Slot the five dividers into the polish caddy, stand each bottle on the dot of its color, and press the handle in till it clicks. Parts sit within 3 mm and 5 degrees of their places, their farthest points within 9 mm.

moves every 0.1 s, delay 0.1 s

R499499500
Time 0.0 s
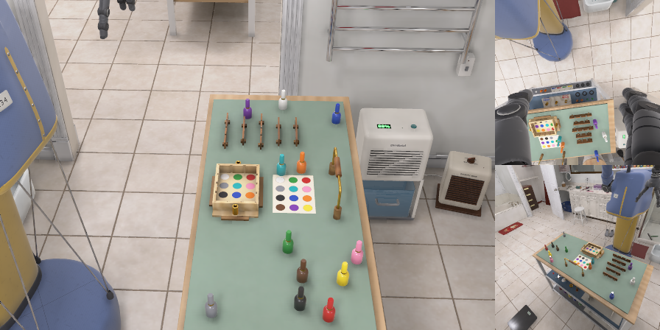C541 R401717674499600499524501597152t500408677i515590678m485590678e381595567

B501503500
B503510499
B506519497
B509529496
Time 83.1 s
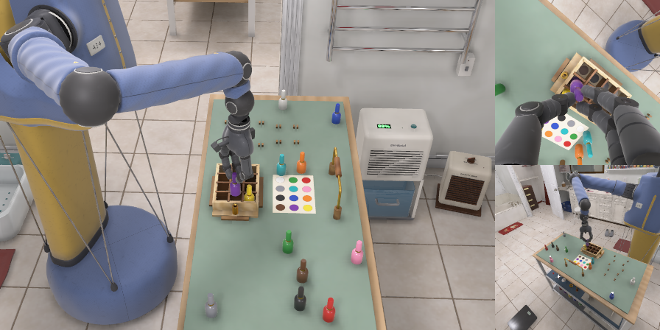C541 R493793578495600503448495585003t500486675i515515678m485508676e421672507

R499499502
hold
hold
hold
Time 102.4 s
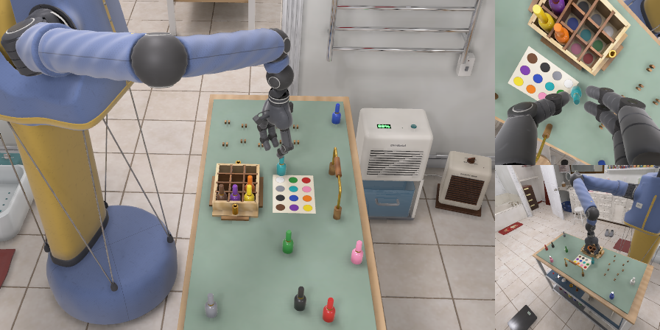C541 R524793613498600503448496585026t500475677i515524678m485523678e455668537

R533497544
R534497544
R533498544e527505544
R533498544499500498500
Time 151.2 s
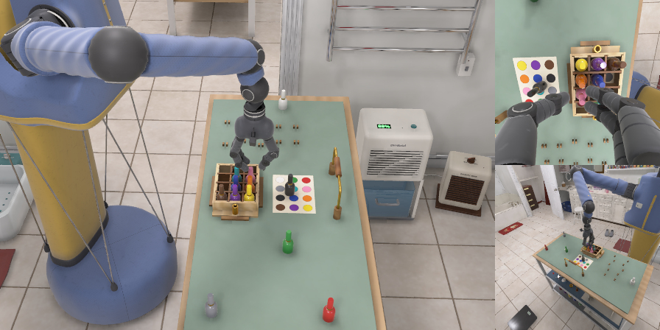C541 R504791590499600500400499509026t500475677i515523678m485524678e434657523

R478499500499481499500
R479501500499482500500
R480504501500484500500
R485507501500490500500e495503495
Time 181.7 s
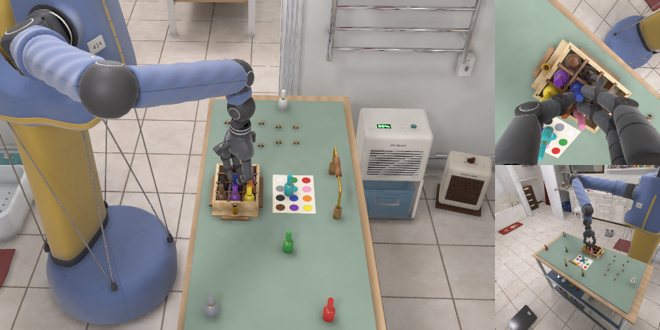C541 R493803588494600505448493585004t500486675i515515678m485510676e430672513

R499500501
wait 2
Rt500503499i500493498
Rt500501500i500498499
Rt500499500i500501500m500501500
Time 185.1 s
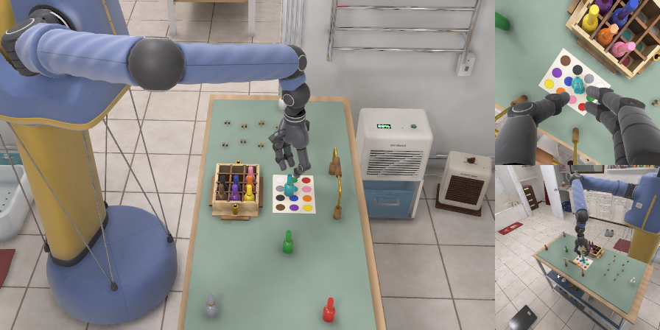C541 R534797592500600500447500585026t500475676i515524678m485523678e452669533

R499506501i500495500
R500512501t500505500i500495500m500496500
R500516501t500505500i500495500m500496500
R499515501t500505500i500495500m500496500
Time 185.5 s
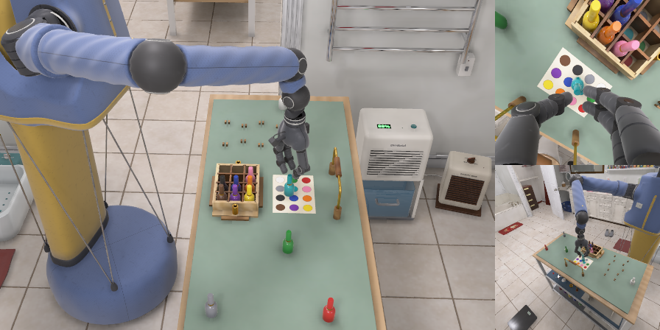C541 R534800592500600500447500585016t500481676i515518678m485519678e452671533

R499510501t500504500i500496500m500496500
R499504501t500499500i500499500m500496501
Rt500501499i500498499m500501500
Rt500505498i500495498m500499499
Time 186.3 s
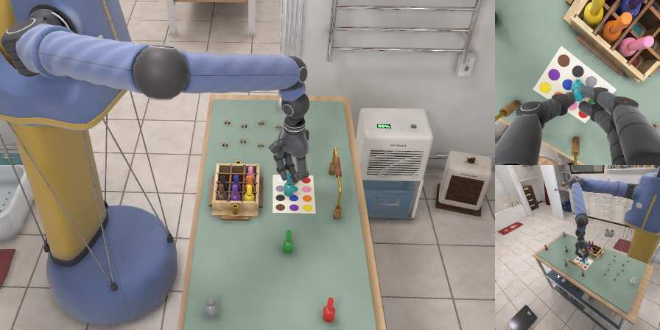C541 R534805591500600500447500585004t500487676i515516678m485511676e453673533

R484471504500501500500i500490497e488486493
R472464506501501501500e480481487
R461461507e475478485
R456462508501500502500
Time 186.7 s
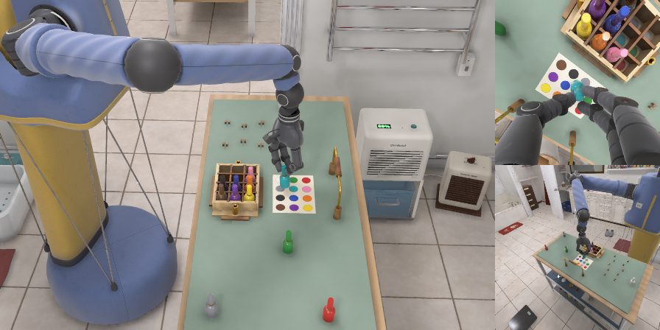C541 R528795593500600500448500585004t500487676i515516679m485510676e448668530

R453465509502500502500
R452470509502500503500
R453482509502500503500e477492485
R457496508501500503500e483498487
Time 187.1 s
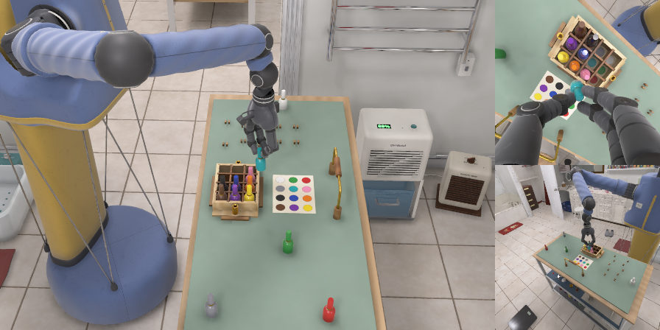C541 R509781596499600502448497585004t500487676i515516679m485510676e436660523

R467516507501500503500e493511489
R479531505e501521490
R489532503501500502500e505521494
R496522502
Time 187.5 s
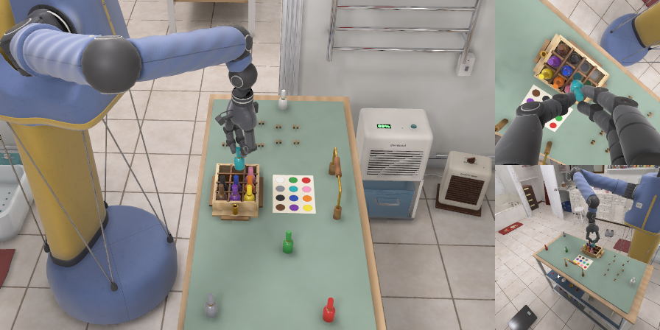C541 R495787598496600504448495585004t500487676i515516679m485510676e432662519

R498510501i500489496
hold
hold
hold
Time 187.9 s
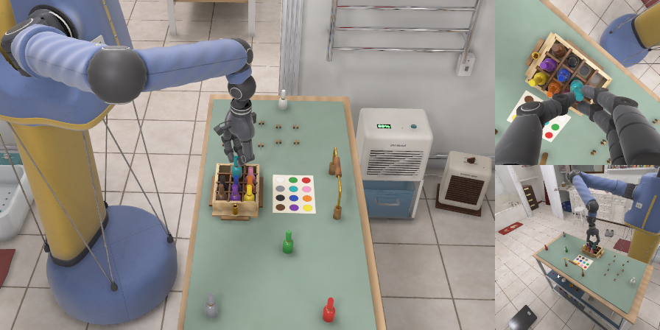C541 R494793598495600504448494585004t500487676i515516679m485510676e433666518

hold
hold
R500499502
R500498502
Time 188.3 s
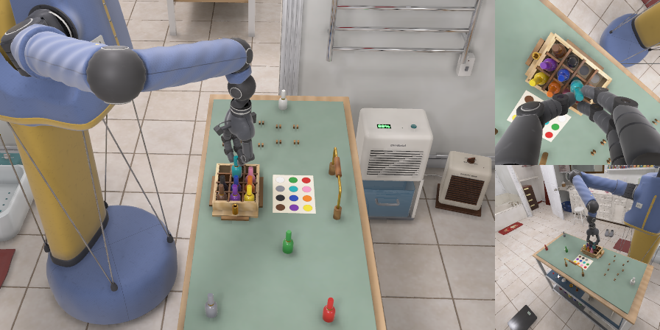C541 R494793598495600504448494585004t500487676i515516679m485510676e433666518

hold
R500498501
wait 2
R500502501500500501500
R500506501
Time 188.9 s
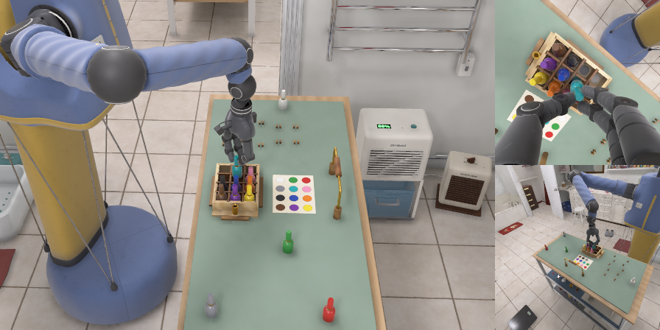C541 R494793598495600504448494585004t500487676i515516679m485510676e434666518

R499511501500500501500
R499515501
R499516501
R499515502
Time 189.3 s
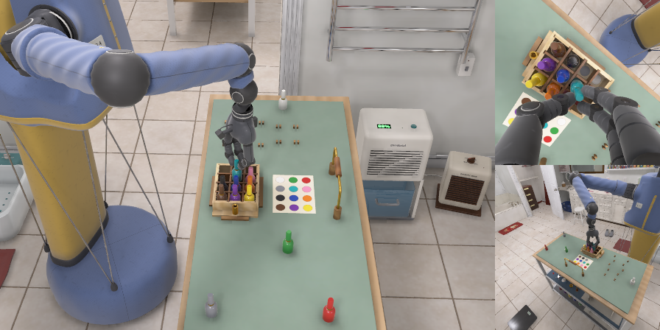C541 R494798598493600505448493585004t500487676i515516679m485510676e435669518

R499511502
R499508501e502505500
R500504501
Rt500505498i500488495
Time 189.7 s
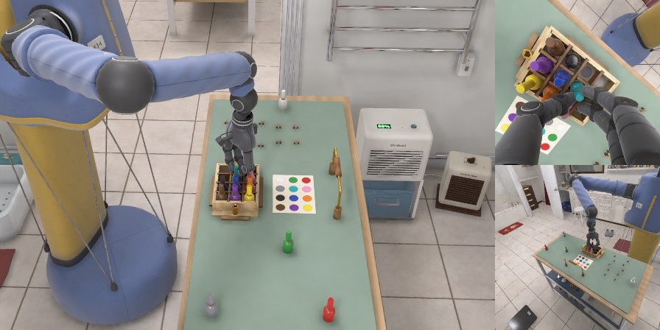C541 R494803598493600505448493585004t500487676i515516679m485510676e437673518

hold
hold
Rt500503499i500494498
Rt500501500i500500501
Rt500499500i500502500m500502500
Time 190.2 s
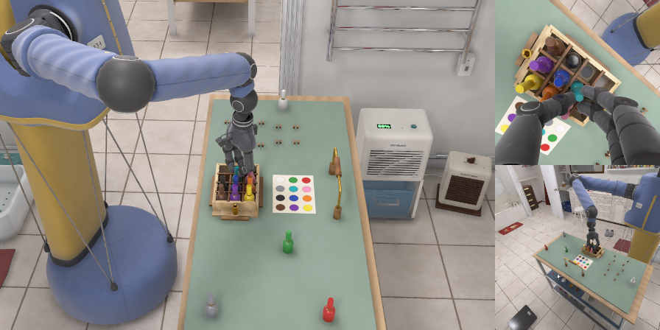C541 R495804598493600504448493585004t500486676i515516679m485510676e437672518

Rt500497500i500503500m500503500
Rt500496500i500503499m500505500
Rt500491500i500507499m500509501
Rt500492500m500509501
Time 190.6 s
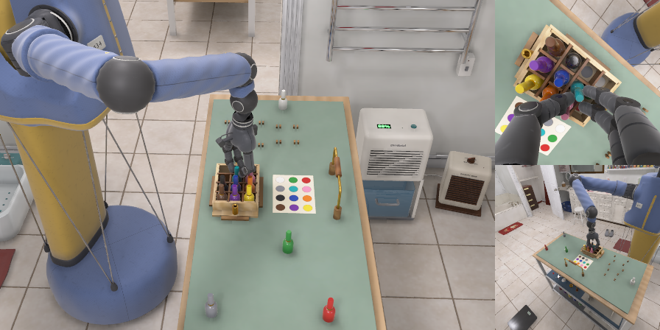C541 R495804598493600504448493585014t500481676i515520678m485515676e437673518

Ri500504500m500507502
Ri500501500m500504501
Rt500499500
Rm500502501
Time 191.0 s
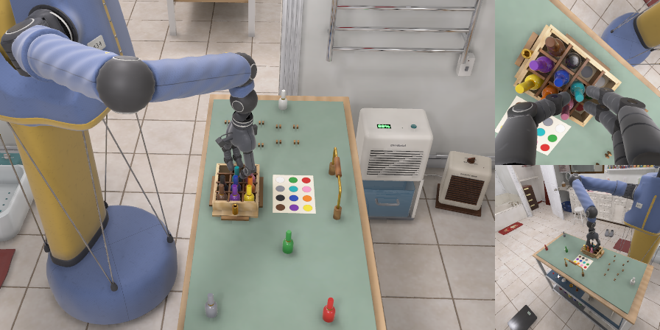C541 R494804598493600504448493585025t500476676i515524678m485522677e437673518

hold
R499495501
R499489501
R499480497
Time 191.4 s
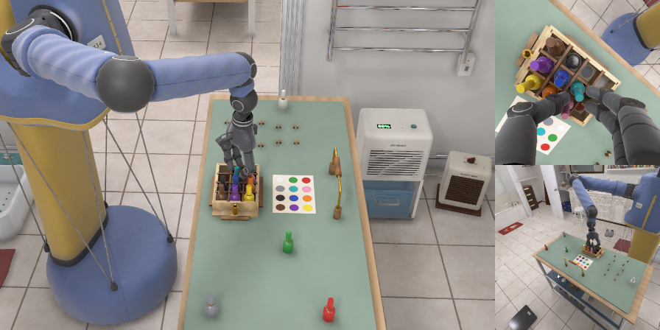C541 R494802598493600505448493585026t500476676i515524678m485524678e437672518

R497472489
R496471476e474486486
R494478462499500499500e468491481
R493488452e464497477
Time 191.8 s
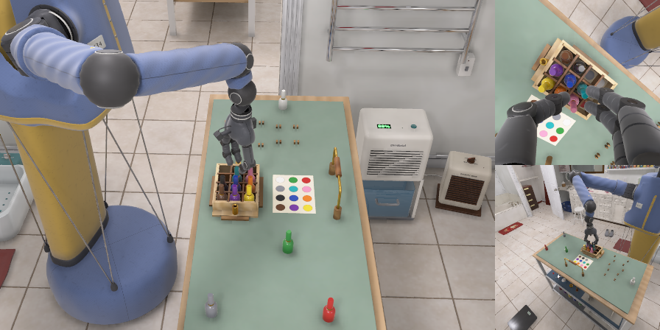C541 R494793591494600505448493585026t500476676i515524678m485524678e430667515

R493495448e464501477
R493498448499500499500
R493499449
R492499449498500499500
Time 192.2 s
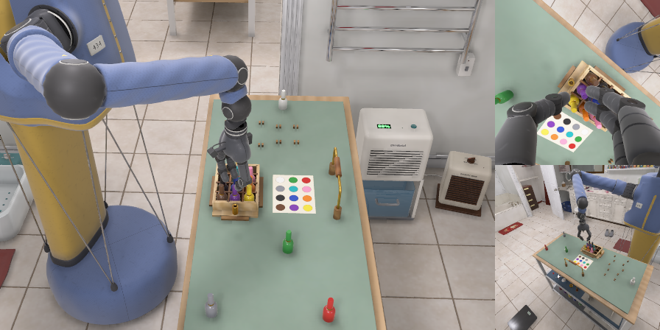C541 R490791566495600504448494585026t500476676i515524678m485524678e411668503

R493498448e469505484
R493498448498500499500e470504486
R492499448498500499500e471506487
R492499448498500499500e471508487
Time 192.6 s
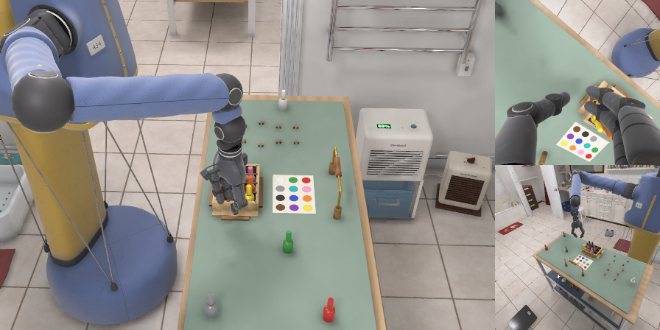C541 R488791546497600503448495585026t500476676i515524678m485524678e401669498

R493498448498500499500e474508489
R493498448e475508490
R493499448498500499500e477508491
R493499448e479508492
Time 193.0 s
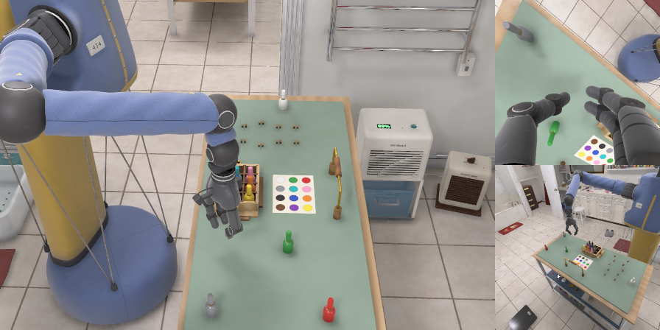C541 R485791524498600503448497585026t500476676i515524678m485524678e389672493

R493499449498500499500e481508493
R492500449e483508494
R492502448498500499500e486507495
R493504450
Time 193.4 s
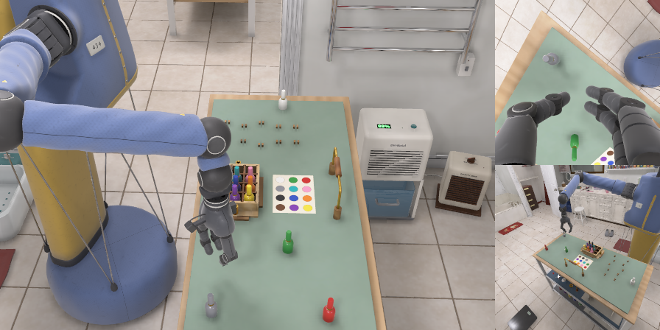C541 R482792501499600502448498585026t500476676i515524678m485524678e380675490

R494507454498500499500
R495510464
R497510478
R499507492
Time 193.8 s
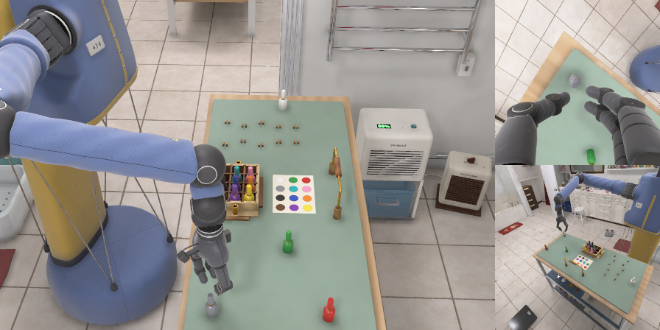C541 R480796483500600501448499585026t500476676i515524678m485524678e375679488

R499503499
hold
hold
hold
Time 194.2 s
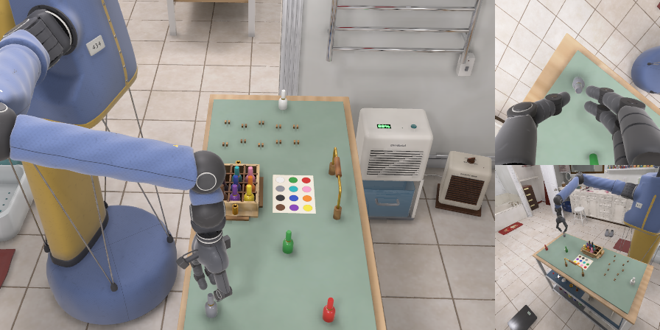C541 R480798482500600500448500585026t500476676i515524678m485524678e375679488

hold
R500501502t500503501i500496500m500495500
R500505502t500504501i500495500m500494500
R499512502t500504500i500495500m500494500e500518496
R499516502t500506500i500495500m500494500e501519496
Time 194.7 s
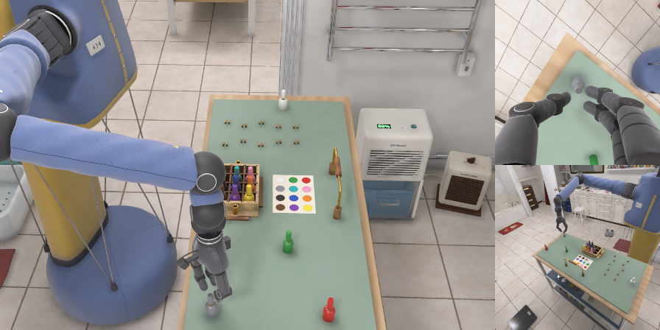C541 R480799482500600500448500585020t500478677i515521678m485520678e376680488

R498516501t500506500i500495500m500494500
R499509501t500505500i500495500
R499503502t500502499i500498499m500498499
R499499502500500499500t500504498i500496498m500497498
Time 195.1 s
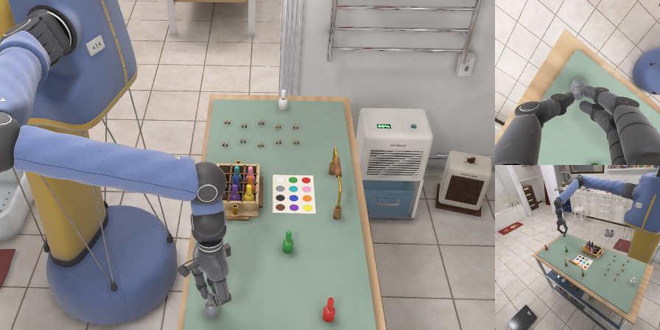C541 R479805482500600500448500585008t500484677i515516678m485514678e376685487

Rt500507497i500494498m500495498
Rt500508497i500493498m500495498
Rm500496499
Ri500492497m500497499
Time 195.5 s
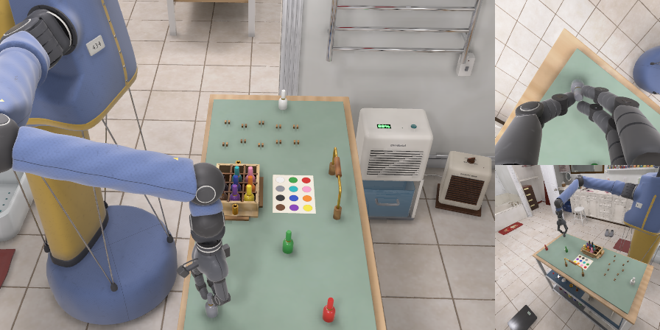C541 R479805482500600500448500585003t500486676i515516678m485509676e375685487

R500495502i500491497
R500489504
R500482513
R500478528
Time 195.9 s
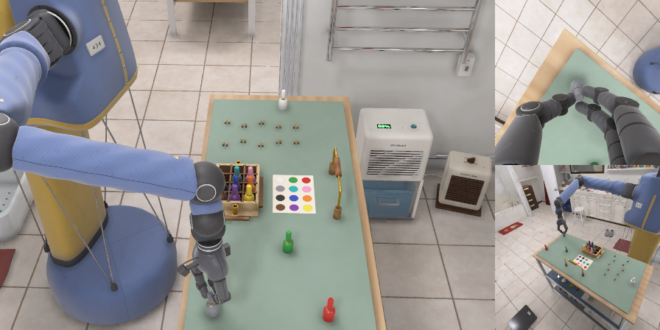C541 R480804483500600500448500585002t500487676i515516678m485507676e375685487

R500477542500500501500e505490503
R501479551e509489504
R502482554501500501500e510490504
R502485555e512493504
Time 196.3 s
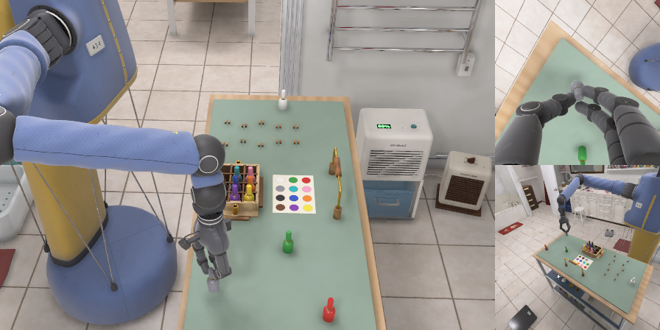C541 R480796498500600500448500585002t500487676i515516678m485507676e376681488

R502486556502500501500e515492505
R501488556e518492506
R502488557502500501500e520492507
R502488557e522492508
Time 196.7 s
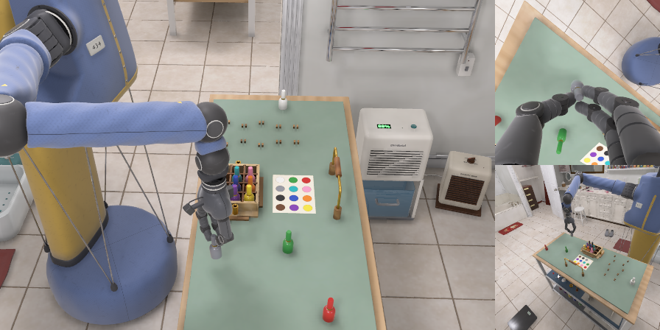C541 R481790520499600501448499585002t500487676i515516678m485507676e381676490

R502488556502500501500e523491509
R502487556502500501500
R501488556
R501488557502500501500
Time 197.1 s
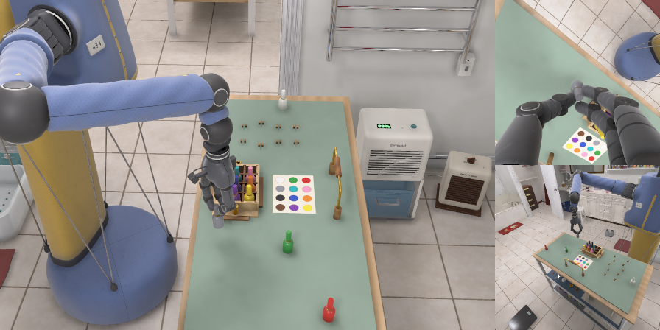C541 R482785546498600502448498585002t500487676i515516678m485507676e394670495

R502488557e529488515
R502488556502500501500
R502488556
R501488556502500501500e531491518
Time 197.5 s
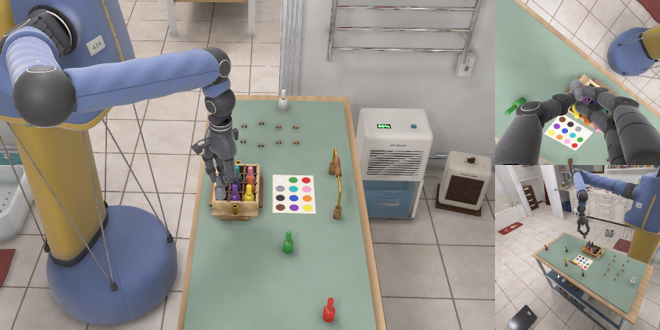C541 R483781566497600503448496585002t500487676i515516678m485507676e403666500

R502493555e532490520
R502501554501500501500
R501514545501500501500
R501527533502500501500
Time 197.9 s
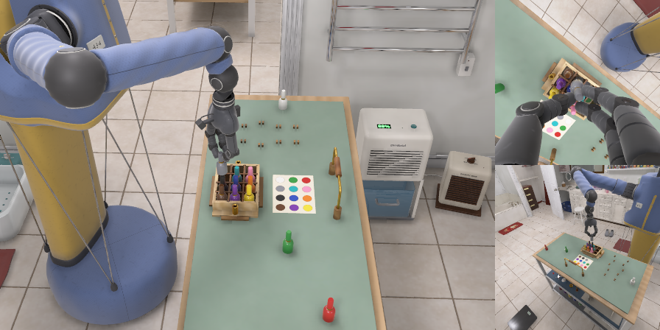C541 R484779589496600503448495585002t500487676i515516678m485507676e418662509

R500532519
R500526508
R499515503
Rt500505498i500490496e499503498
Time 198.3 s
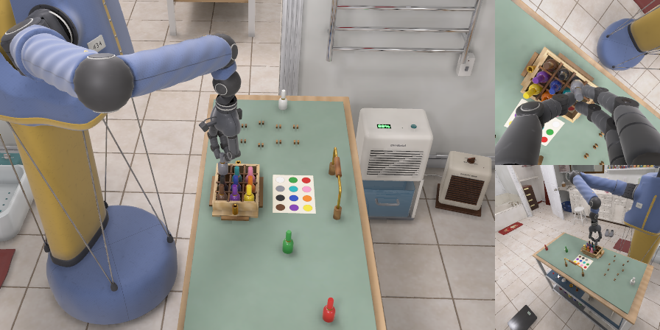C541 R484791598495600504448493585002t500487676i515516678m485507676e428669513

hold
hold
R500499501
R500501501
